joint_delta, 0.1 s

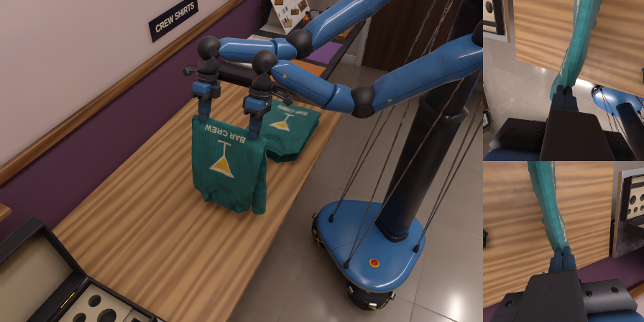R joints -2 59 48 12 -92 -127, 783 -145 393, 24 21 -95, 72 62 32, 5. L joints -27 47 72 -19 -110 -30, 661 -2 390, 24 21 -95, -72 -62 -32, 4. Torso joints 838. Base. Camera 984 819 1144, -23 -67 -70, -94 35 -3

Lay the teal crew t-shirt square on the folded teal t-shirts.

R501499502501500500495 L499500500499500500496 B471475500
